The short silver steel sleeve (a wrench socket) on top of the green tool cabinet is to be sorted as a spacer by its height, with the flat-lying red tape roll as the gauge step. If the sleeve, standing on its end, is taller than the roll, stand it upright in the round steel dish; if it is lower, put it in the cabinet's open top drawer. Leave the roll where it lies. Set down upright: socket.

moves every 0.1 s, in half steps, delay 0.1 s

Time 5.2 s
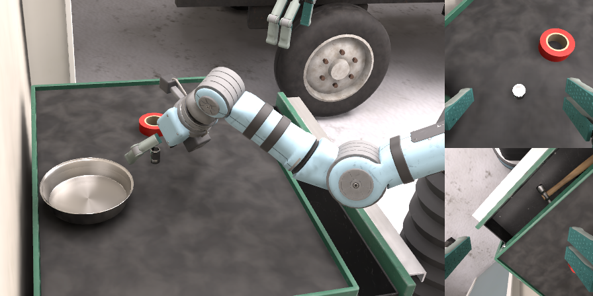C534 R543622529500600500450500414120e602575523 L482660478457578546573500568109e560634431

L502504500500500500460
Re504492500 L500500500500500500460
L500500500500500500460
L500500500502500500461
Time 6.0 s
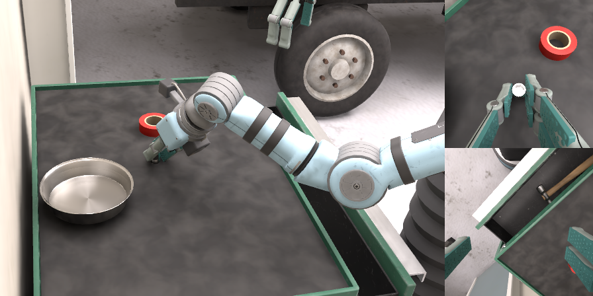C534 R543622529500600500450500414120e602575523 L481662478457578546573499568017e560634431

L485444479498488500500
L470432460500482500500
L455436443500476500500
L444456427500472500500
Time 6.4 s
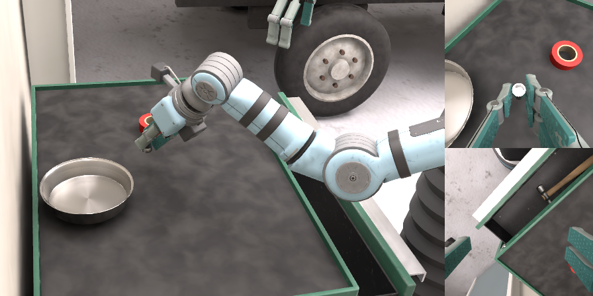C534 R543622530500600500450500414120e602575523 L477650472453578541565499576017e557630430

L441486416500472502500
L435500410500472502500
L437506414498474502500
L450506431498478502500
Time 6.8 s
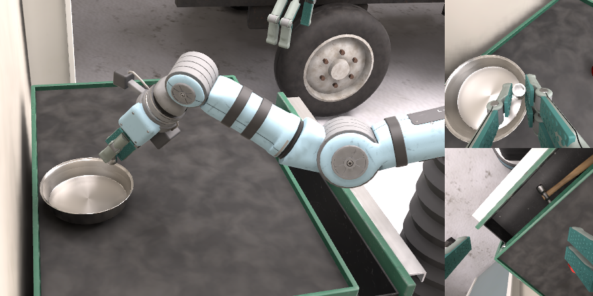C534 R543622529500600500450500414120e602576523 L464648454447578532550498587017e552620425

L465504452498484504500
L483502477498490504500
hold
hold
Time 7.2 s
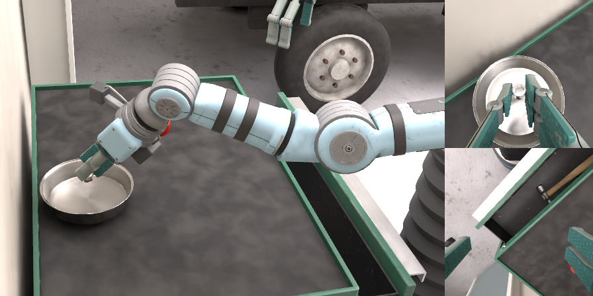C534 R543622529500600500450500414120e602576523 L457649445443578526541499591017e549613424

hold
L500516500
L500534500
Re504492500 L500538500
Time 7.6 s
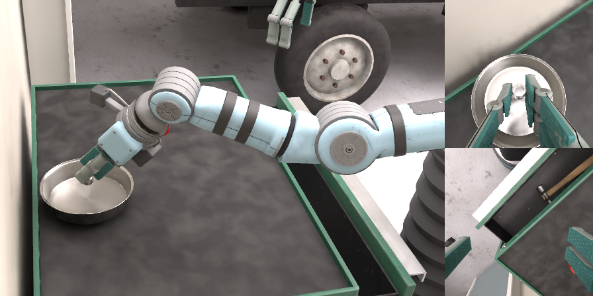C534 R543622529500600500450500414120e602576523 L457651445443578526541500591017e549614424

L502534500
L502524500
L500514500
L500508500
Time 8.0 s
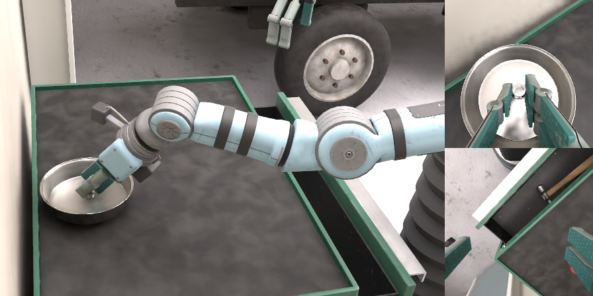C534 R543622529500600500450500414120e602575523 L457658445443578526541500591017e550616424

hold
hold
R500500500
hold
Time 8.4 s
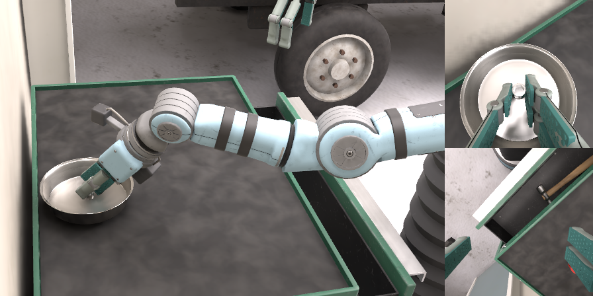C534 R543622529500600500450500414120e602575523 L457658445442577526541500591017e550616424

hold
L502502500500500498514
L500500500500500498528
hold
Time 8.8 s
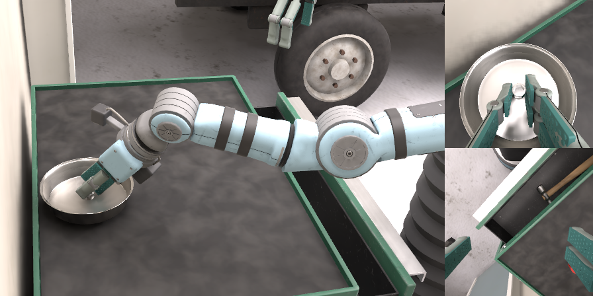C534 R543622529500600500450500414120e602575523 L457658445443578526541500591021e550616424

L502492500500500500528
L508476496
L512456493500500500521
L521436489
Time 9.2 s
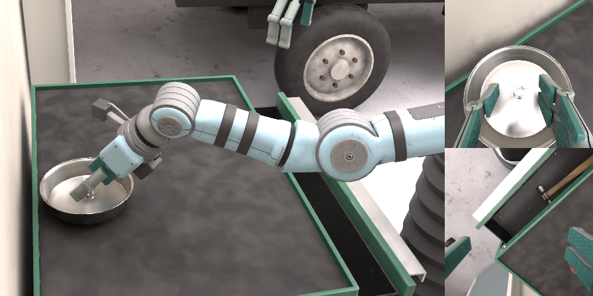C534 R543622530500600500450500414120e602574523 L458655445443578526540500591057e550616424

L531422486500502500540
L541422482500502500528
L547426481500500498536
L541440482
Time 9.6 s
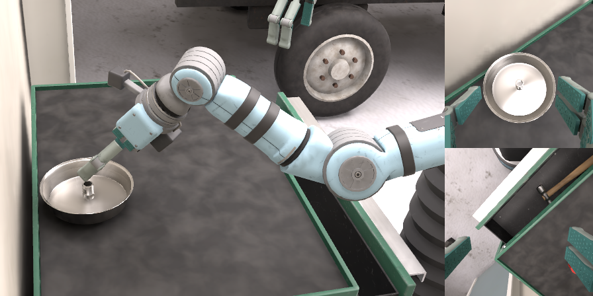C534 R543622529500600500450500414120e602574523 L466638441442577525541501591109e552620418

L529456486
L514476495
hold
hold
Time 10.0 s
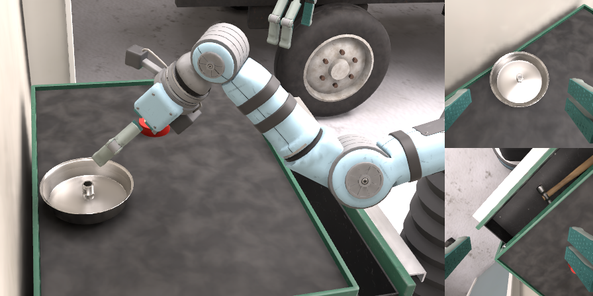C534 R543622529500600500450500414120e602574523 L471630439442578525541500591120e552620413

hold
hold
hold
hold
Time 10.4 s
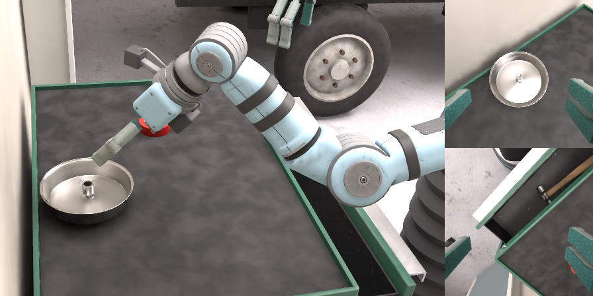C534 R543622529500600500450500414120e602574523 L471631439443578526541500591120e552619413

hold
hold
hold
hold
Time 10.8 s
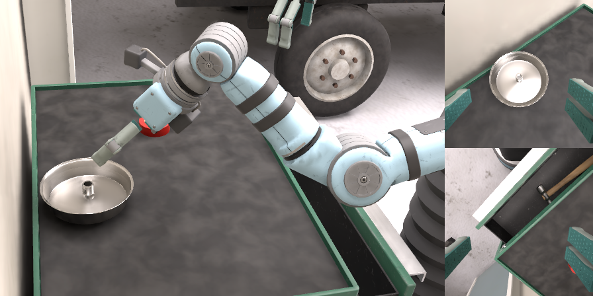C534 R543622529500600500450500414120e602574523 L471631439443578526541500591120e552619413

hold
hold
hold
hold
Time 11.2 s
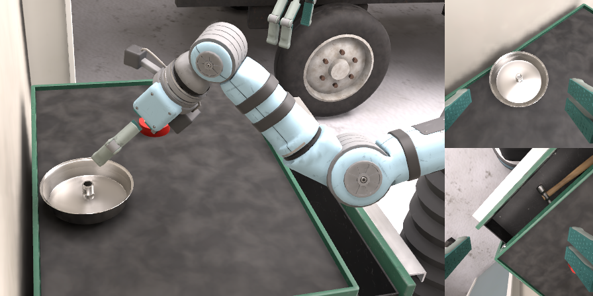C534 R543622529500600500450500414120e602574523 L471631439443578526541500591120e552619413

done
